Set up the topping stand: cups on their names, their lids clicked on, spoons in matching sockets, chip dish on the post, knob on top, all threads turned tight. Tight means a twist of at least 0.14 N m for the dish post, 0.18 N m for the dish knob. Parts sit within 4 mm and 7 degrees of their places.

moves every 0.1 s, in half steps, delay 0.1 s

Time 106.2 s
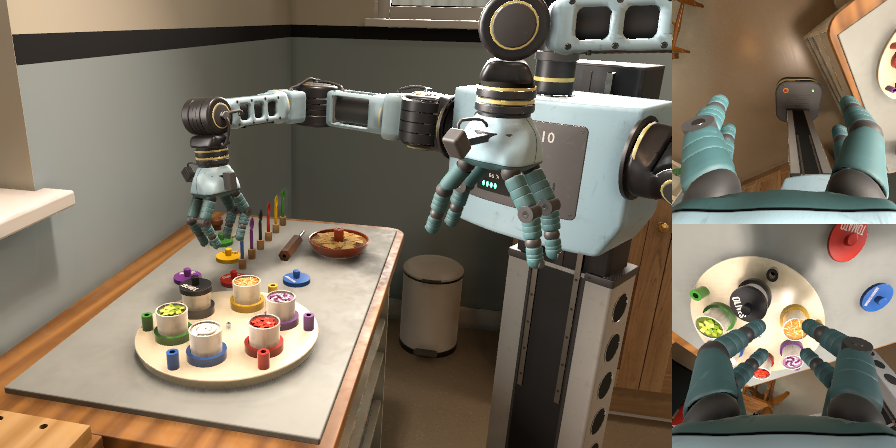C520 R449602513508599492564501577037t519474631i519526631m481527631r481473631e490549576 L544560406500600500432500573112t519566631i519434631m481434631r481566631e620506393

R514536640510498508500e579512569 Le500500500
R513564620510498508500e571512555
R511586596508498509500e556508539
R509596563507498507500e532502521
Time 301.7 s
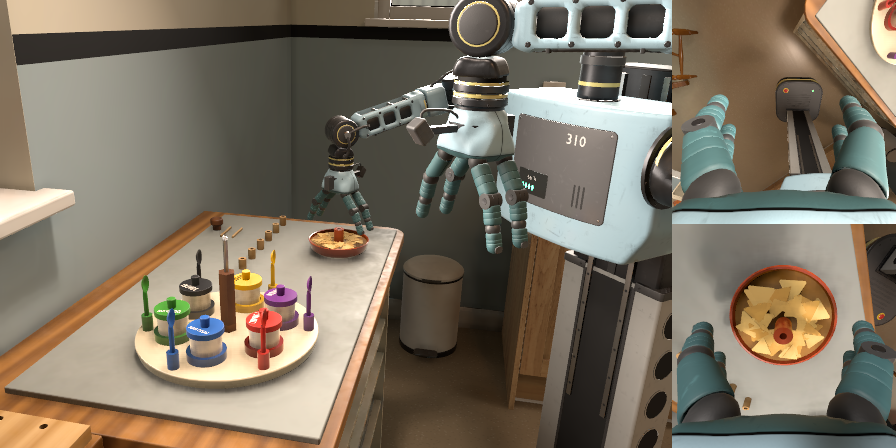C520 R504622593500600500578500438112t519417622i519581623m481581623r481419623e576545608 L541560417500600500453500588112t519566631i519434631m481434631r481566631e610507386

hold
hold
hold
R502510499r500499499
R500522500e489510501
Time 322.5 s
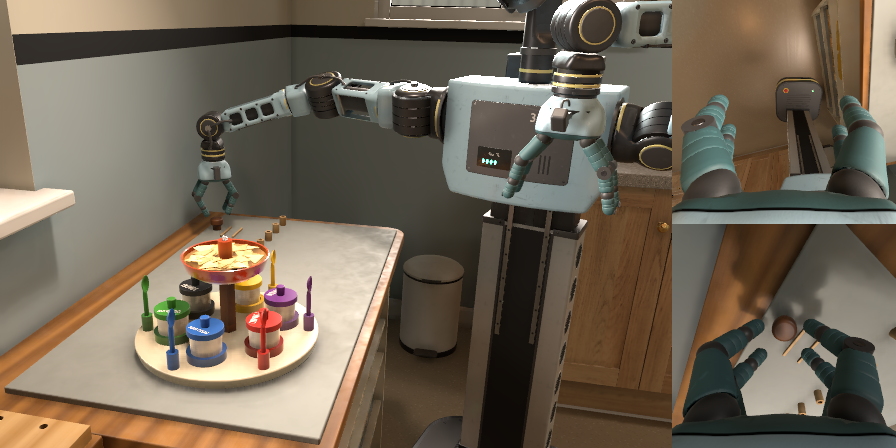C520 R422627628500600500593500536038t519473631i519527631m481527631r481473631e495550620 L579560449500600500415500552112t519566631i519434631m481434631r481566631e655506458

R502538500t500505500i500495500m500495500r500505500
R504528500t500505500i500495500m500495500r500505500
R502516500t500505500i500495500m500495500r500505500
Rt500505500i500495500m500495500r500505500
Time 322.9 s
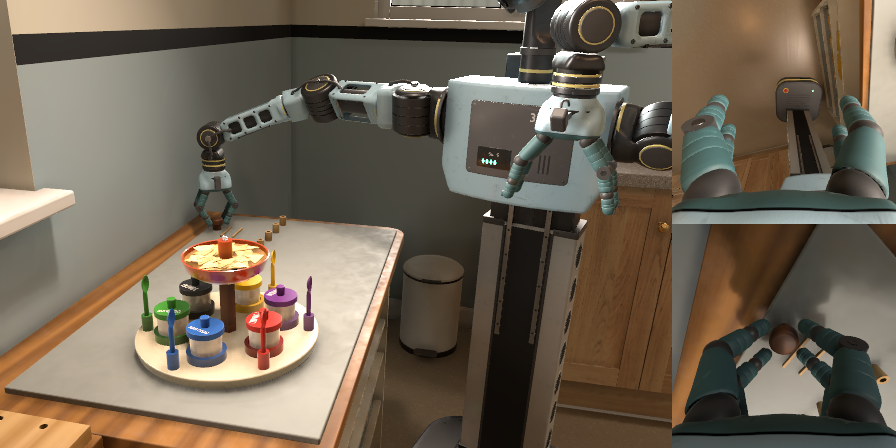C520 R422634628500600500593500536027t519479631i519522631m481522631r481478631e494552618 L579560449500600500415500552112t519566631i519434631m481434631r481566631e655506458

R502500500t500505500i500495500m500495500r500505500
Rt500505500i500495500m500495500r500505500
Rt500505500i500495500m500495500r500505500
Rt500505500i500495500m500495500r500505500
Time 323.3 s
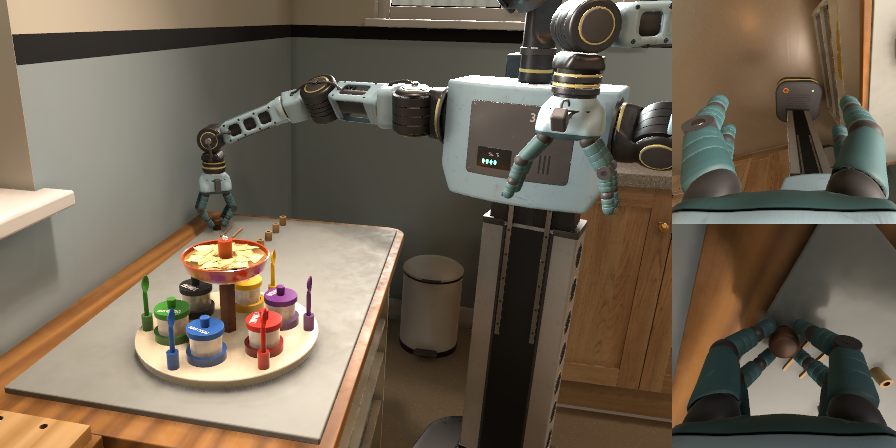C520 R422635628500600500593500536015t519485631i519516631m481516631r481484631e493552618 L579560449500600500415500552112t519566631i519434631m481434631r481566631e655506458

Rt500501500i500499500m500499500r500501500
Rt500506497i500491496m500491496r500509496
Rt500511495i500483492m500483492r500517492
Rt500515493i500478489m500478489r500522489
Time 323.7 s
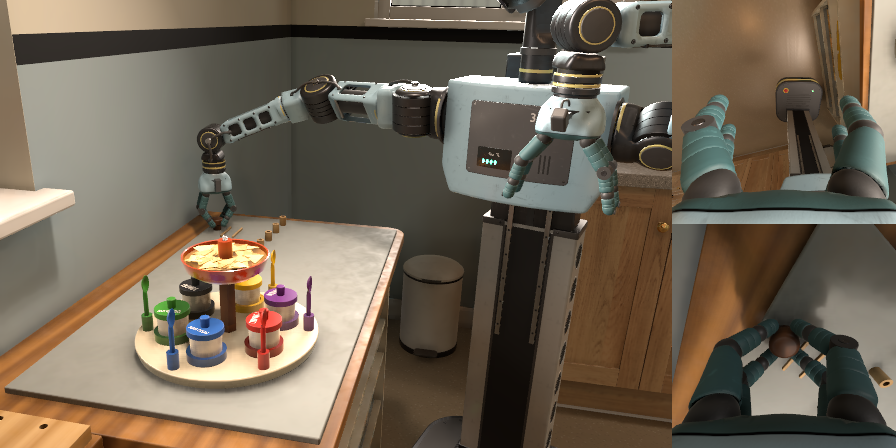C520 R422634628500600500593500536011t519487631i519514631m481514631r481486631e493552618 L579560449500600500415500552112t519566631i519434631m481434631r481566631e655506458

Rt499513494
hold
hold
hold
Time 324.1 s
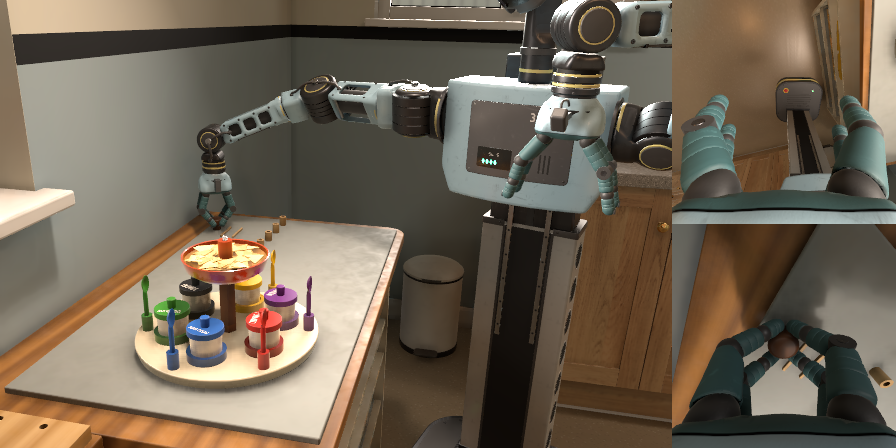C520 R422635628500600500593500536002t520493629i519510630m481511630r481488630e493552618 L579560449500600500415500552112t519566631i519434631m481434631r481566631e655506458

R504498500
R504498498
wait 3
R502486500
R504472496500496500500
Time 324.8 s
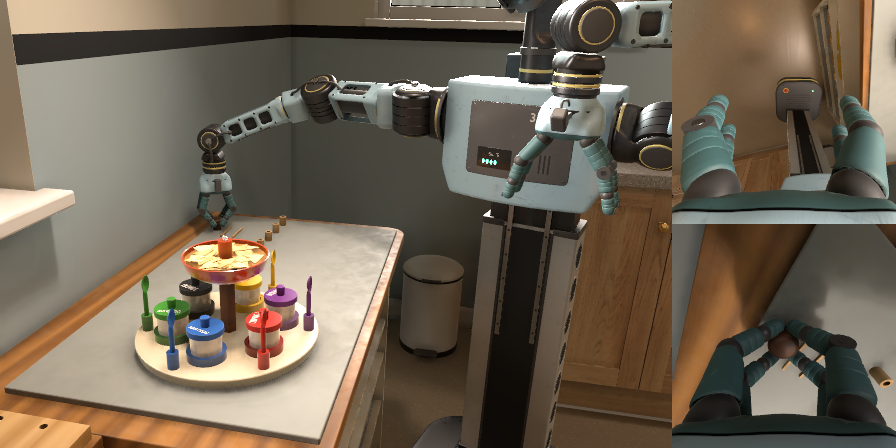C520 R423635628500600500593500536002t520493629i519510630m481511630r481488630e493552618 L579560449500600500415500552112t519566631i519434631m481434631r481566631e655506458

R516460482500486500500
R528452461500472500500e539480534
R540448440500460500500
R548450427500452500500
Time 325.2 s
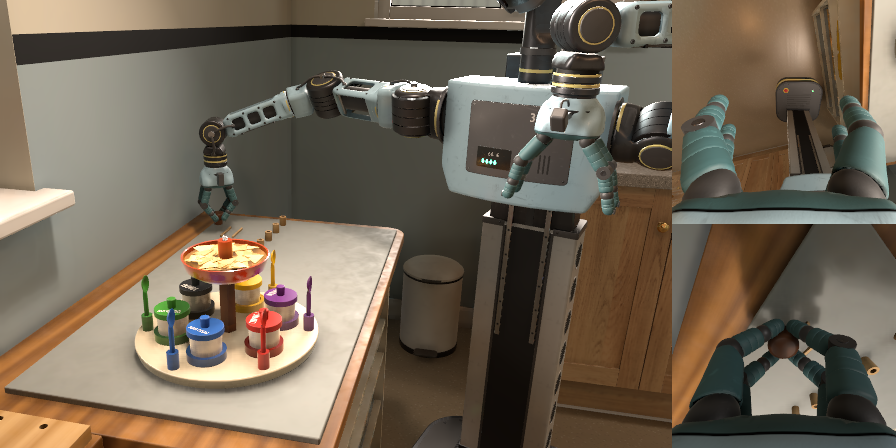C520 R425629624500600500589500545002t520493629i519510630m481511630r481488630e497549621 L579560449500600500415500552112t519566631i519434631m481434631r481566631e655506458

R553456419500450500500
R553460413498448500500
R556464411498448500500e530484519
R556464409498448500500e528490517
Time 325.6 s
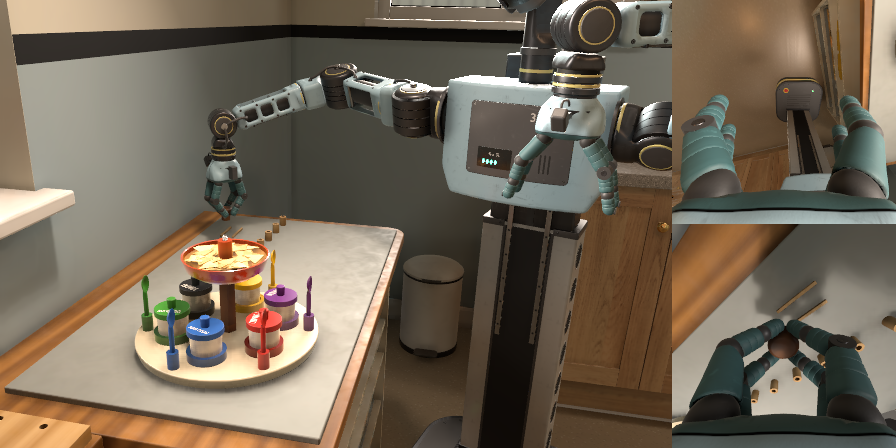C520 R433622611500600501574500568002t520493629i519510630m481511630r481488630e504545627 L579560449500600500415500552112t519566631i519434631m481434631r481566631e655506458

R556466409498448500500
R554466407498448498500
R552466407500448498500
R550466405500448498500
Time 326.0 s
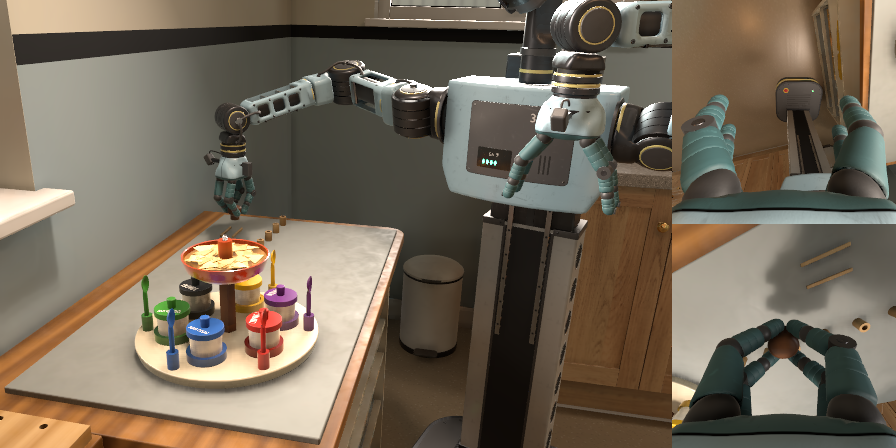C520 R441616596499600500551500586002t520493629i519510630m481511630r481488630e508543629 L579560449500600500415500552112t519566631i519434631m481434631r481566631e655506458

R548466404498448498500
R546466404498448498500e487504493
R544466404498448498500e481508490
R540466402498448500500e472510483
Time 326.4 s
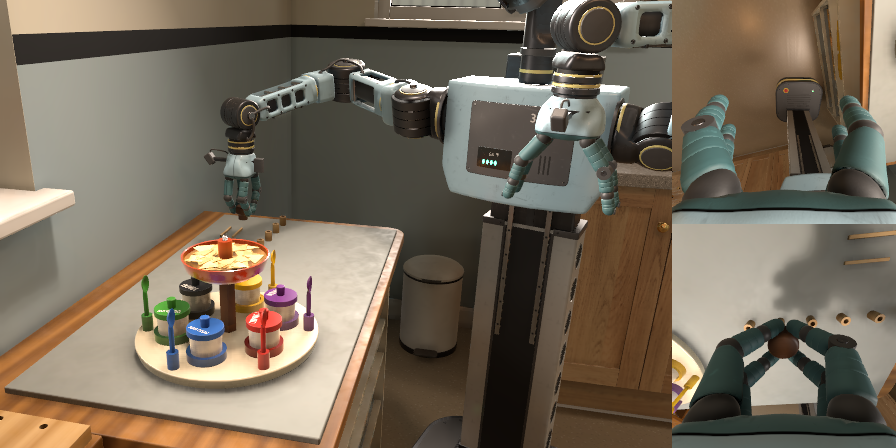C520 R448611580500600500524500597002t520493629i519510630m481511630r481488630e507542628 L579560449500600500415500552112t519566631i519434631m481434631r481566631e655506458

R538464401498448500500e464510476
R534464401500448500500
R532464401500448498500
R530466401500448498500
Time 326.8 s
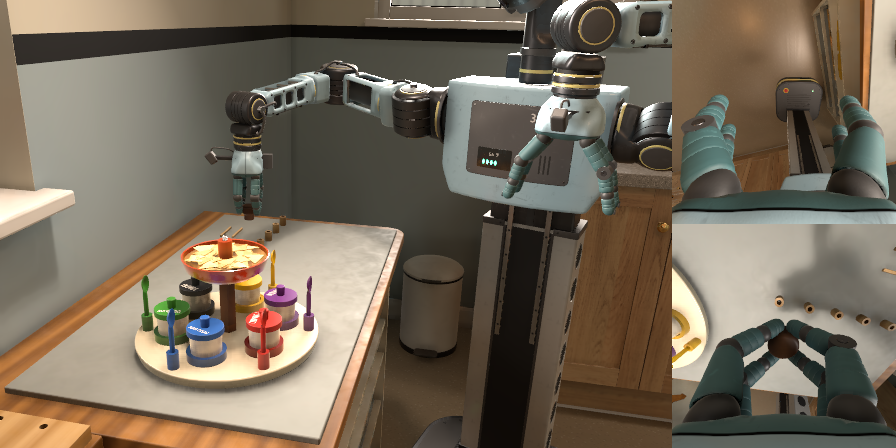C520 R454605564499600500495500600002t520493629i519510630m481511630r481488630e502543625 L579560449500600500415500552112t519566631i519434631m481434631r481566631e655506458

R526466400498448500500
R523466400498448500500
R519464397498448500500
R517464397500448500500
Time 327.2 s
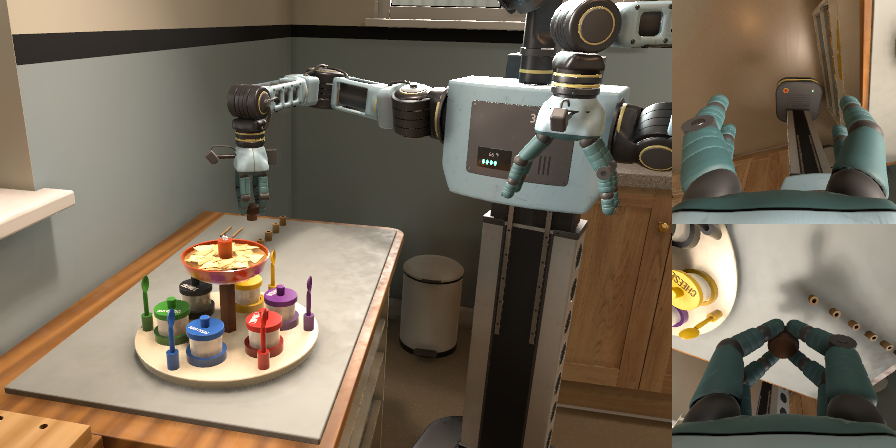C520 R458600548500600500466500594002t520493629i519510630m481511630r481488630e493545618 L579560449500600500415500552112t519566631i519434631m481434631r481566631e655506458

R513464397500448500500
R509466396500450500500
R503466396498450500500
R499466395498450500500
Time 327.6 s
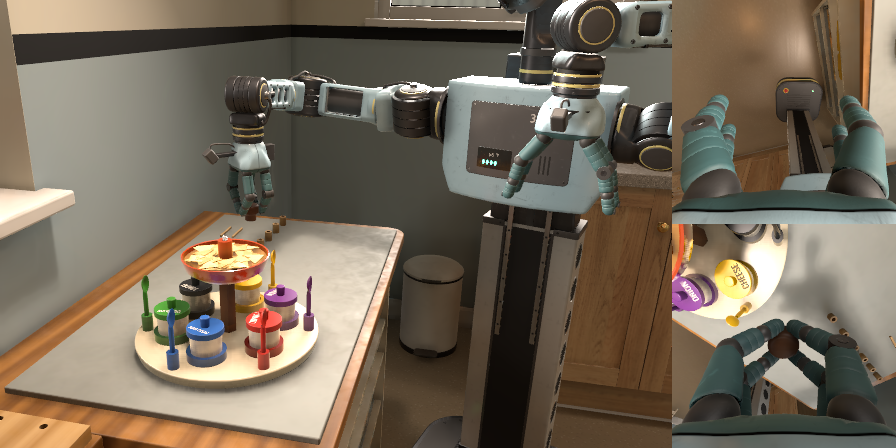C520 R459594531500600501440499580002t520493629i519510630m481511630r481488630e483549605 L579560449500600500415500552112t519566631i519434631m481434631r481566631e655506458

R497466397498448500500
R495466397500448502500e467510394
R497466397500448502500e475504393
R495466397500448502500e481496389
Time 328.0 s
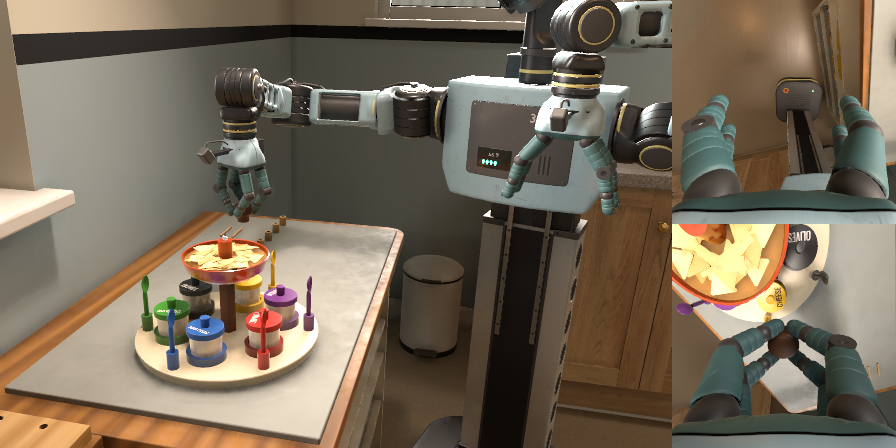C520 R458589514501600500420500559002t520493629i519510630m481511630r481488630e476552588 L579560449500600500415500552112t519566631i519434631m481434631r481566631e655506458

R495466397498448502500
R495468397498450502500
R494470401498452502500
R495476409500456502500
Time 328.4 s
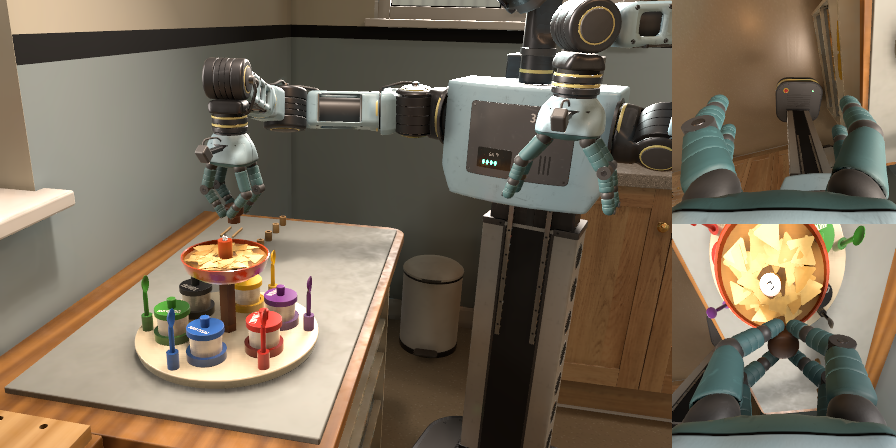C520 R457584497500600500406500534002t520493629i519510630m481511630r481488630e474551570 L579560449500600500415500552112t519566631i519434631m481434631r481566631e655506458

R497488431500466502500
R499498454498478502500
R501504476
R499504490
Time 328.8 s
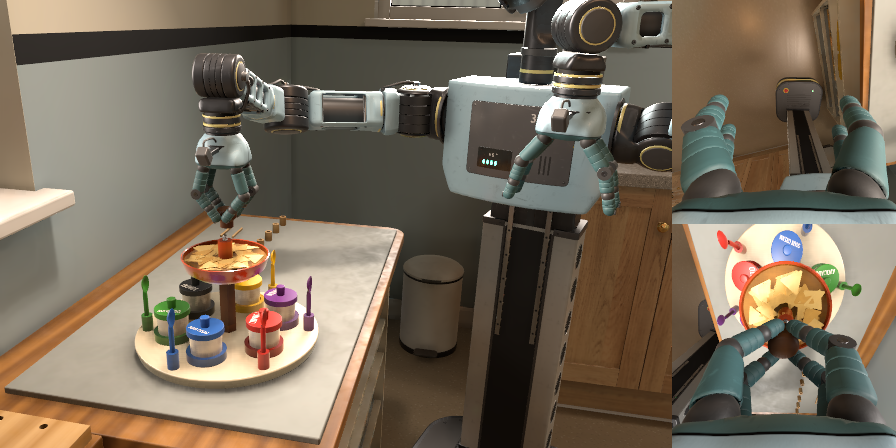C520 R456582485500600500401500516002t520493629i519510630m481511630r481488630e476550556 L579561449500600500415500552112t519566631i519434631m481434631r481566631e655506458

R500504498500498500500
hold
hold
hold
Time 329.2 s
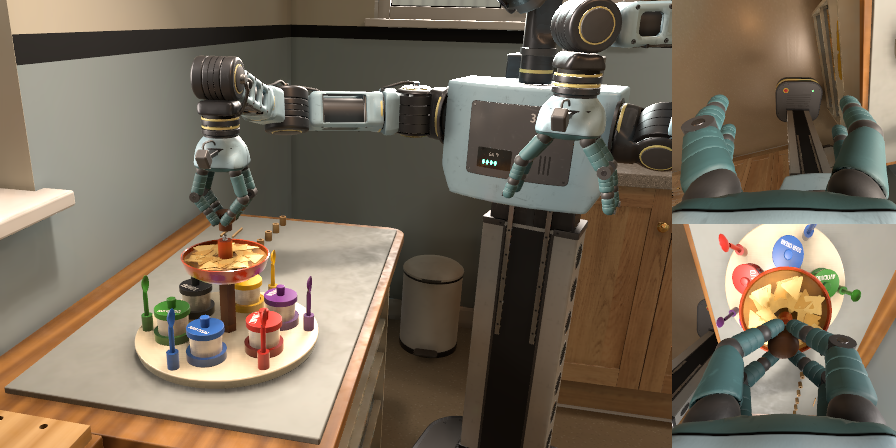C520 R456583484500600500401500514002t520493629i519510630m481511630r481488630e476550555 L579560449500600500415500552112t519566631i519434631m481434631r481566631e655506458

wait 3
R502498502
hold
hold
R500502504
R498506504
R498512504
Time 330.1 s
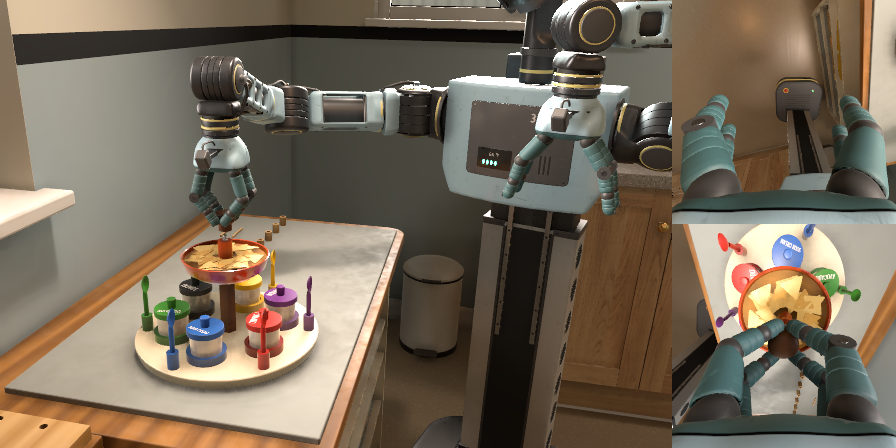C520 R455583485500600500401500515002t520493629i519510630m481511630r481488630e476550555 L579560449500600500415500552112t519566631i519434631m481434631r481566631e655506458

R500516502
R502518502
R504516502
hold
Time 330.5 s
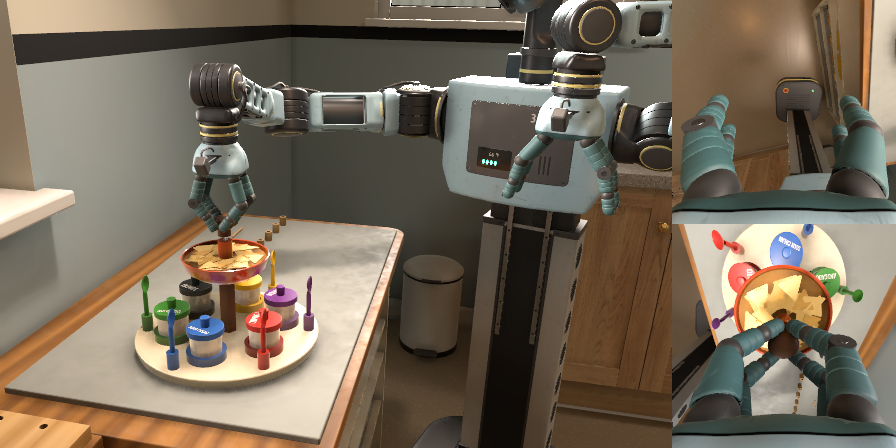C520 R455586485500600500401500515001t520493629i519510630m481511630r481488630e476551556 L579560449500600500415500552112t519566631i519434631m481434631r481566631e655506458

R502506502
R502504502
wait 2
R502504502500546500500
R502504502500592500500
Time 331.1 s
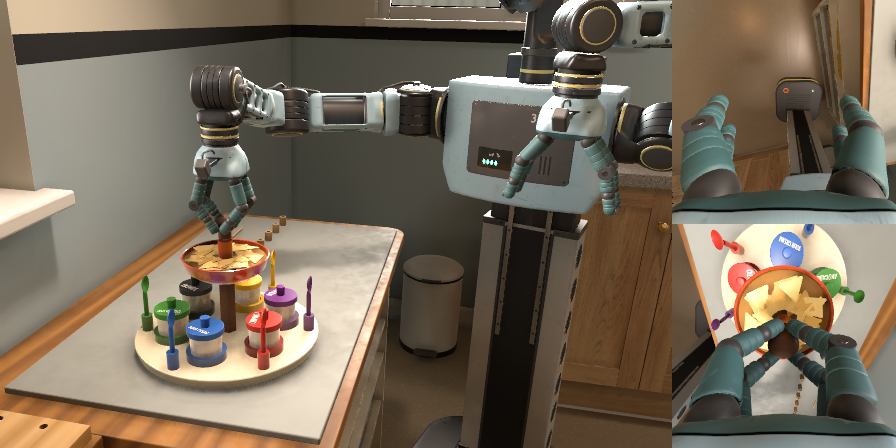C520 R455586485500600500401500515002t520493629i519510630m481511629r481488630e476551556 L579560449500600500415500552112t519566631i519434631m481434631r481566631e655506458

R502504502500628502500
R502504502500642502500
R502504502500646502500
R502504502500648500500
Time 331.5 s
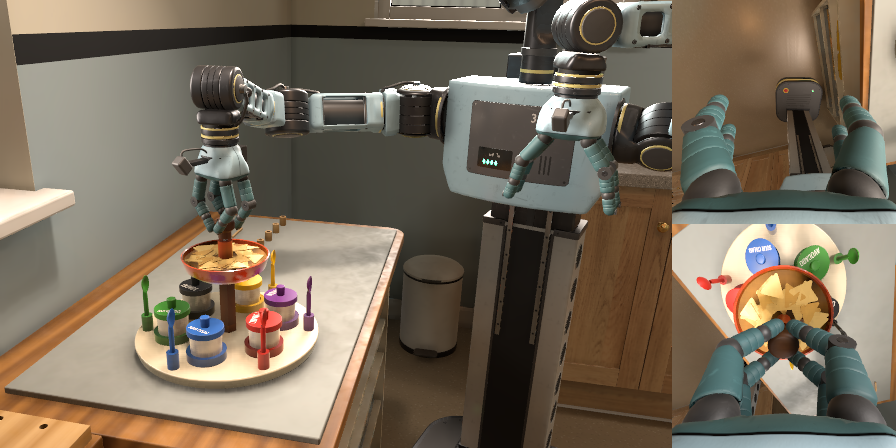C520 R455586485500600500425500567002t520493629i519510630m481511629r481488630e476552556 L579560449500600500415500552112t519566631i519434631m481434631r481566631e655506458

R502504502500648500500
R500504502500650500500
R500504502500650502500
R500504502500650502500
